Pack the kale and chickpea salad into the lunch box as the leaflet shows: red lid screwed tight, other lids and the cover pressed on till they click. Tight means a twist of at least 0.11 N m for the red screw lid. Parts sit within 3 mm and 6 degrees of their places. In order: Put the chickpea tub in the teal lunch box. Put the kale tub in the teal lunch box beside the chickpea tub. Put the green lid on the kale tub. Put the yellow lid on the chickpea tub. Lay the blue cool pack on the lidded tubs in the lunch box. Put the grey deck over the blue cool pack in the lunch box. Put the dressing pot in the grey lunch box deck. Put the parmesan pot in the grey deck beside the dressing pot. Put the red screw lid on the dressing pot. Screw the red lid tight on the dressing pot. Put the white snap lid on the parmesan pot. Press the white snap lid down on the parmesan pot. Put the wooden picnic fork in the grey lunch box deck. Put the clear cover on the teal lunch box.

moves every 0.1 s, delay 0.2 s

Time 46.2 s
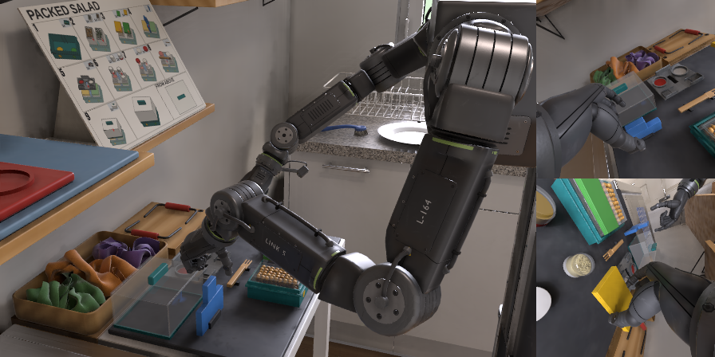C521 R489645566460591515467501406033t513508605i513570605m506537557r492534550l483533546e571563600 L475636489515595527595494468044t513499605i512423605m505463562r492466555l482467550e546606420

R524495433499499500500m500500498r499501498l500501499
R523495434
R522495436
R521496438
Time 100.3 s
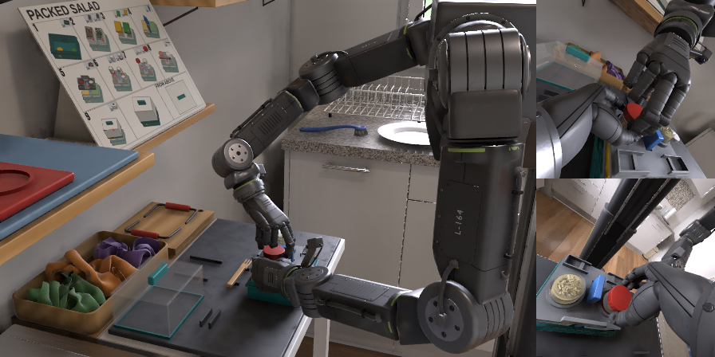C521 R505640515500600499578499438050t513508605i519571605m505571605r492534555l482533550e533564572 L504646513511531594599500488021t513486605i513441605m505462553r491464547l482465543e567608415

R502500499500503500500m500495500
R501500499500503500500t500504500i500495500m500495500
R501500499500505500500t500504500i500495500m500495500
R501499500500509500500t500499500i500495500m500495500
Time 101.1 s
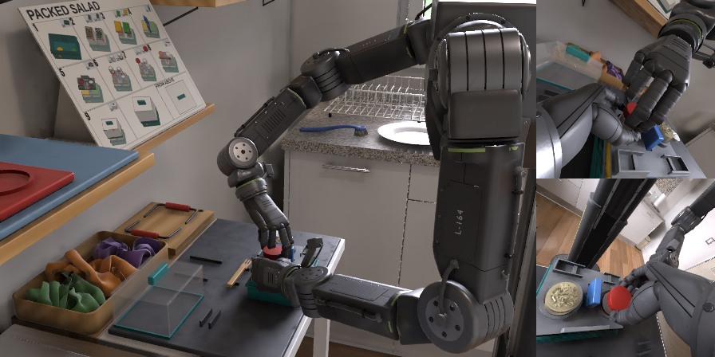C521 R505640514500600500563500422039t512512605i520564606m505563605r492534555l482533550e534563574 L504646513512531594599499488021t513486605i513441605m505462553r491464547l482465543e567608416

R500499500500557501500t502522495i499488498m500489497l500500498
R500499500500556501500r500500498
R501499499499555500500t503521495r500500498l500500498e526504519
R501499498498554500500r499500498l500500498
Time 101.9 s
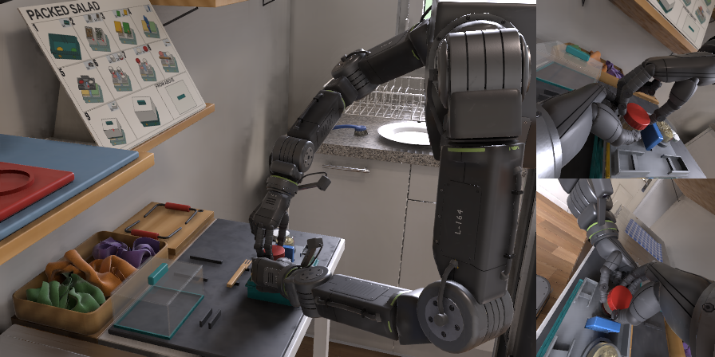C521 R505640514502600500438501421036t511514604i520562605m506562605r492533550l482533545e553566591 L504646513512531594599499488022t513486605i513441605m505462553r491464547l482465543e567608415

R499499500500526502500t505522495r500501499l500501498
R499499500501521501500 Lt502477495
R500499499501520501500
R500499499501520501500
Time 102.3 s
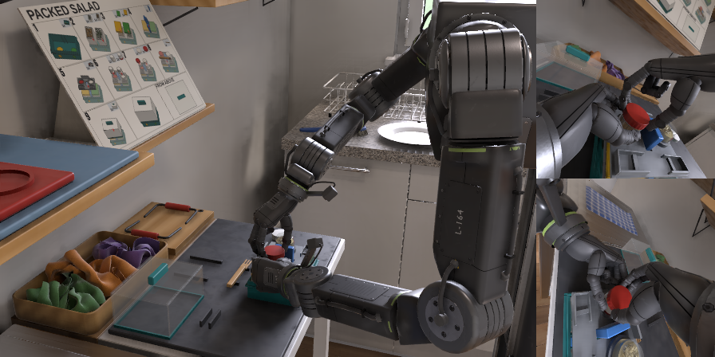C521 R504640515501600499411500455036t513514604i520563605m505562605r492534548l482535543e563578588 L504646513512531594599499488021t513486605i513441605m505462553r491464547l482465543e567608415

R500500499500530500500i498489498r499501499
R500500499500541500500
R501499499500536500500
R501499499501522501500
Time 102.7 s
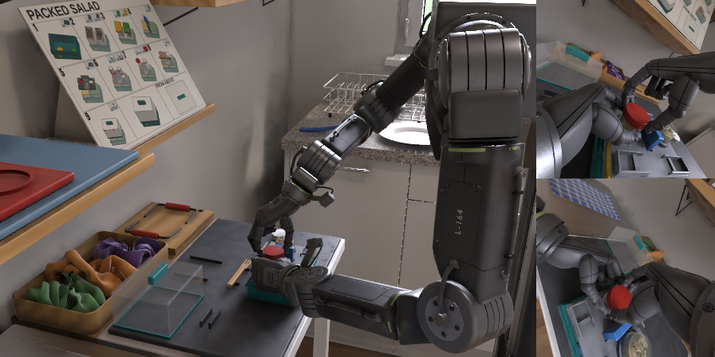C521 R504640515501600499401501484035t513514605i520563605m505561605r492535548l482535543e566584584 L504646513511531594599499488021t514485605i513441605m505462553r491464547l482465543e567608415

hold
hold
hold
R501499499500499500500t501519496i499491498m500493498r500501499
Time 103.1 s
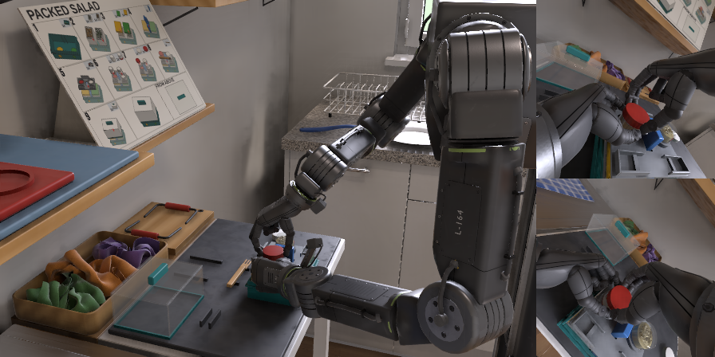C521 R504640515500600499400500510036t514514605i520563605m505561605r491535547l482535543e568591577 L504646513512531594599499488021t514485605i513441605m505462553r491464547l482465543e567608415

Rt500508499i500496499m500497499r500501500
R501499499500498500500t500499500i500501500m500501500r500499500
R501499500500495500500i500501500r500499500
R501499499500478500500t501499500i500502500m500502500e496484517
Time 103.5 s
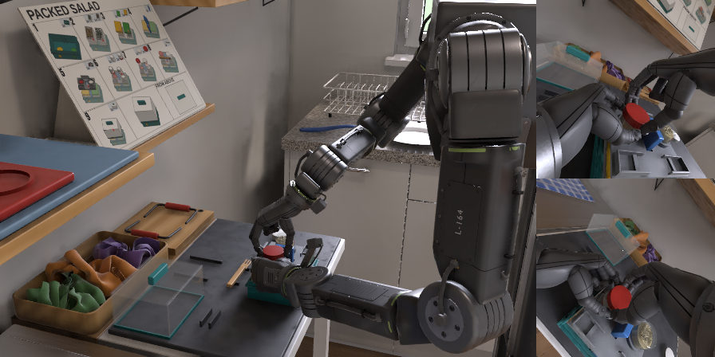C521 R504640515500600499400500509037t513513605i520563605m505562605r491536547l482535542e568591577 L504646513511531594599499488021t514485605i513441605m505462553r491464547l482465543e567608415

R501498499500460500500t501498500i500502500m500502500
R501498500500447500500t500496500i500505500m500505500r500500501
R501498501499442500500t499495500i500506500m500507500r500499503l500500502
R502499500499441500500t499497500m501505500l500499503e471452523
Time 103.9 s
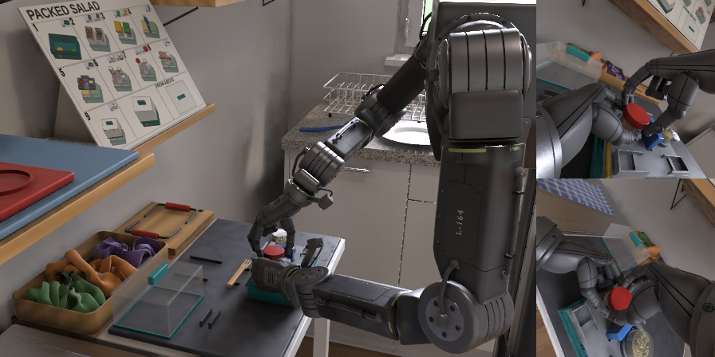C521 R505640514501600500403501478042t514510605i520565605m504565605r491535547l482535542e567586582 L504646513511531594599500488021t514486605i513441605m505462553r491464547l482465543e567608415

R501499500498442500500t499500500r500499505l501498505
R500499501499444500500m501503500l500499503
R498498502499446500500l501498503
R497498502500446500500r500500502 Lt500478495
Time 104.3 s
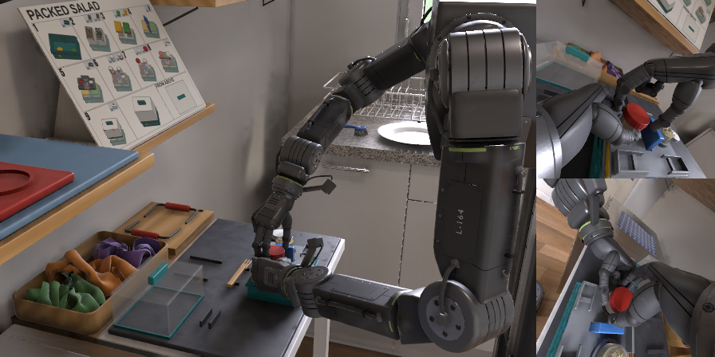C521 R505640514501600501442501418050t513507605i519571605m505570605r491534552l482533547e558570590 L504646513511531594599500488021t514486605i513441605m505462553r491464547l482465543e567608416

R498498501499444500500l501499502
R501498499498442499500t499497500m500499500r500500502
R502498498498441499500
R502498498499440499500l500501501
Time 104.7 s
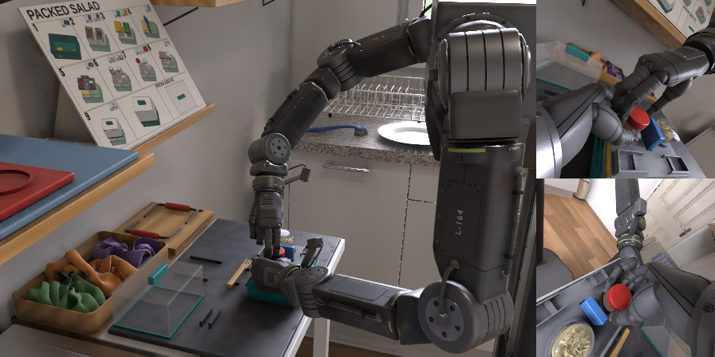C521 R504640515499600501505502400049t513509605i519571605m505571605r491533554l482532549e544560587 L504646513511531594599499488021t513486605i513441605m505462553r491464547l482465543e567608416

R501499498500442499500e468502461
R501500498500457499500i501500500
R501500499500477499500
Ri501501500
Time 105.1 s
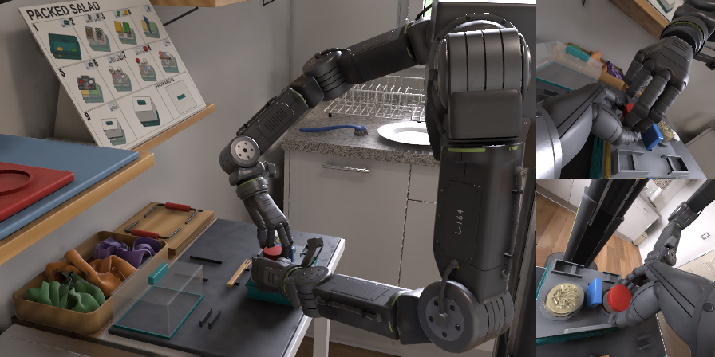C521 R504640515500600499569500428050t512508605i519570605m505571605r491533555l482533550e536563576 L504646513511531594599500488021t513486605i513441605m505462553r491464547l482465543e567608416

R502500500501498500500
R502500500
hold
Rt500501500i501498500m500499500
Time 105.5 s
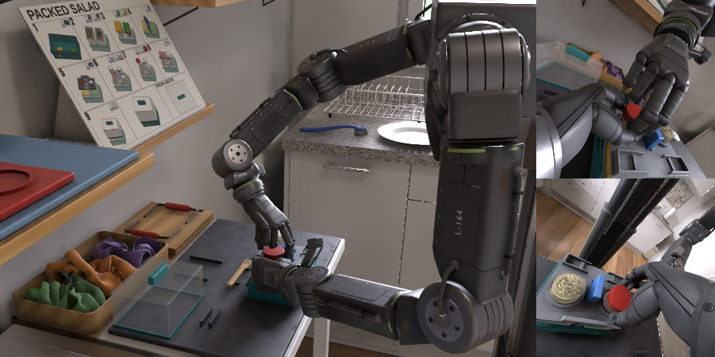C521 R505640515500600499578499437050t512508605i520570605m505570605r491533555l482533550e532563572 L504646513511531594599500488021t513486605i513441605m505462553r491464547l482465543e567608415

Rt500505500i500495500m500495500
R502500499500502500500i500495500
Rt500504500i499495500m500495500
R502500499500503500500t500504500i500495500m500495500
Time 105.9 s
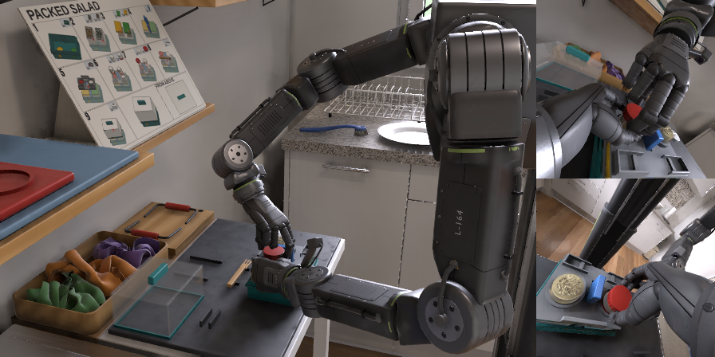C521 R505640514500600500578500437044t513510605i520567605m505567605r491533555l482533550e532563571 L504646513511531594599499488021t513486605i513441605m505462553r491464547l482465543e567608415

R501500499500504500500t500504500i500495500m500495500
R501500500500508500500t500502500i500499500m500499500
R500500500500521500500t501510499i499497500m500497499r500501499l500500499
R500500500500537500500t502519497i499493499m500493498r500500497l500500498e519499524
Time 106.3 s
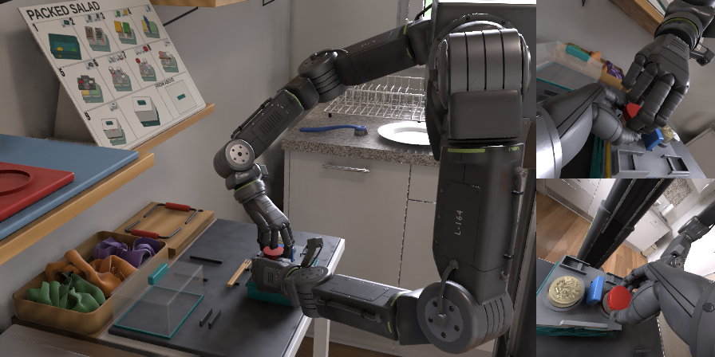C521 R505640514500600500575500434039t512512605i520563605m505563605r491533555l482533550e533563572 L504646513511531594599499488021t513486605i513441605m505462553r491464547l482465543e567608415

R500499500500539500500t502522495i499490498m500491497l501500498
R501499500499532500500r500500498l501500498
R501499499499523500500t502522495i498488498m499488497r500500498l501500498
R501499499500520500500r500500498
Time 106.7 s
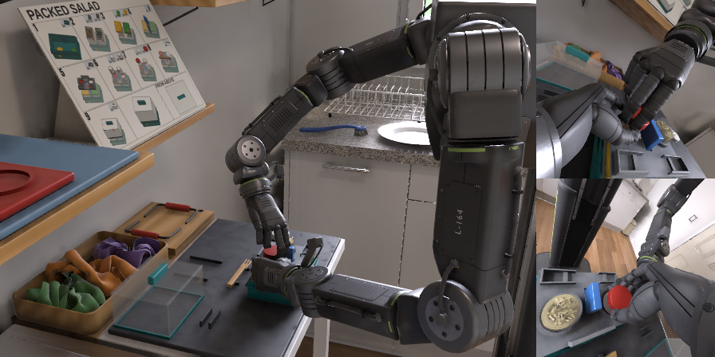C521 R505640514501600500544500410036t512514605i520563605m506563605r492533553l482533548e538563579 L504646513512531594599500488021t513486605i513441605m505462553r491464547l482465543e567608415

R501499499500519501500r500500498l500500498
R501499499500519501500
R501499499500518500500m500490497r500500498l500500498e506495508
R500499499500518500500 Le500500501
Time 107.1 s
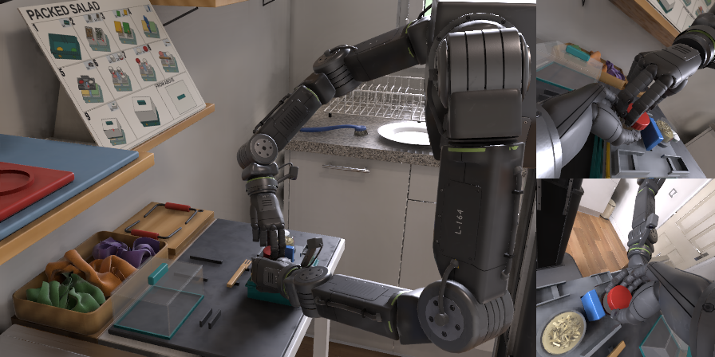C521 R505640514500600500520500402036t512514605i520563605m505562605r492533551l482533546e542563583 L504646513512531594599499488021t513486605i513441605m505462553r491464547l482465543e567608416

R500499499500518500500
R500499500500519500500r500501498l500501499 Lt502477495i503521494
R500499500500519500500
R501499499500518500500
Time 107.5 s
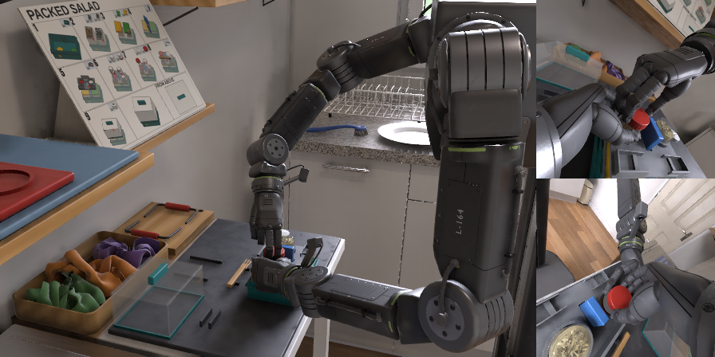C521 R505640514501600500497500400036t512514605i520563606m505562605r492533549l482533544e544561586 L504646513512531594599499488021t513486605i513441605m505462553r491464547l482465543e567608416

R501499499500518501500
R501500499500518500500e508503505
R501499499500518500500
R501499499500518500500e517516505
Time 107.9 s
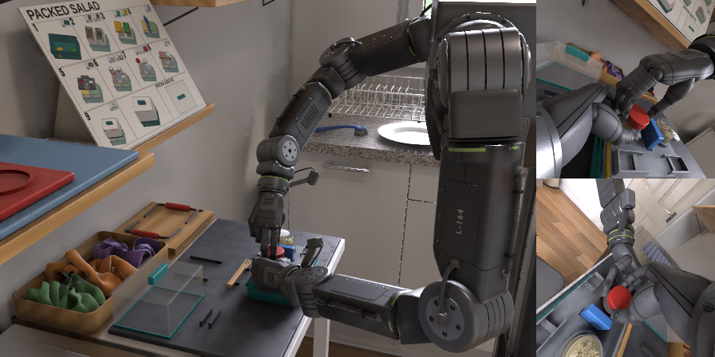C521 R504640514500600500475500403036t512514605i520563606m505562605r492534548l482534544e546560588 L504646513512531594599499488021t513485605i513440605m505462553r491464547l482465543e567608416

R500499499500518500500
R501499500500496500500e496496499
Re488488497
hold
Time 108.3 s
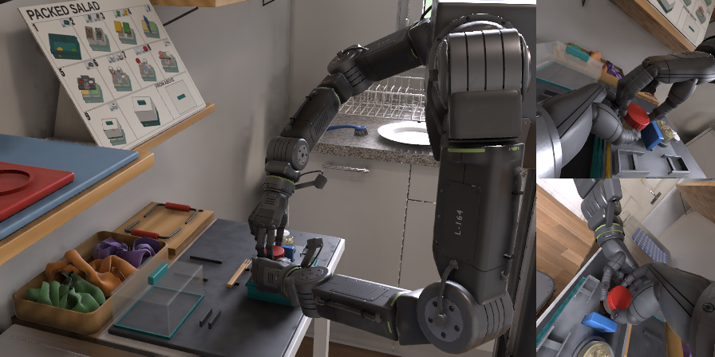C521 R505640514501600500455500411036t512514605i520563606m505562605r492534548l482534544e551564590 L504646513512531594599499488021t513485605i513440605m505462553r491464547l482465543e567608415

hold
hold
R502500498500514500500
R502500498500528501500
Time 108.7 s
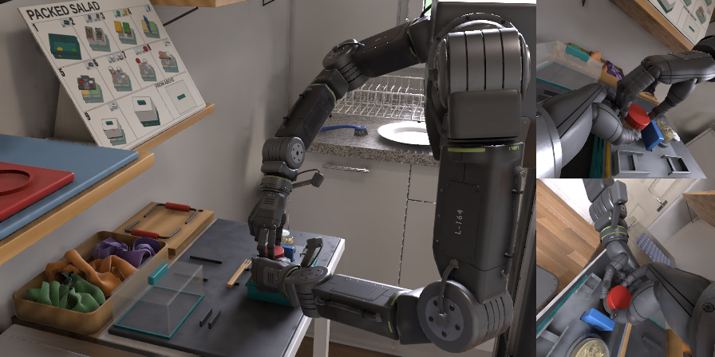C521 R504640515501600500465500406036t513514605i519563606m504562605r492534548l482534544e548561590 L504646513511531594599499488021t514485605i513441605m505462553r491464547l482465543e567608416

R501499498500539501500
R500499499500542501500
R500499500500543501500
R499500500500544502500
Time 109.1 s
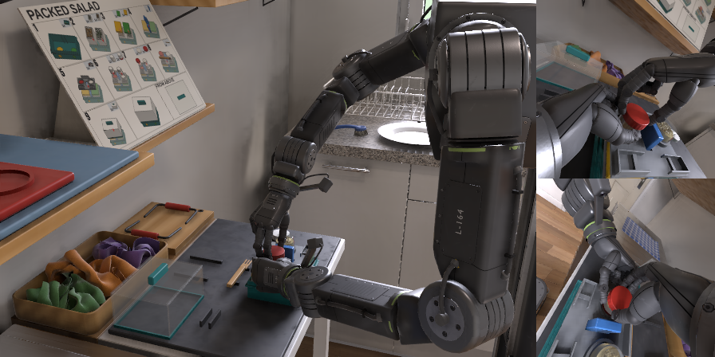C521 R505640514501600500436501423036t511514605i519562606m504562605r492534548l482534544e554567591 L504646513512531594599500488021t513485605i513441605m505462553r491464547l482465543e567608415

R499500500501544502500
R500499500501543501500
R500499500500543501500
R500499500500541501500e505527474
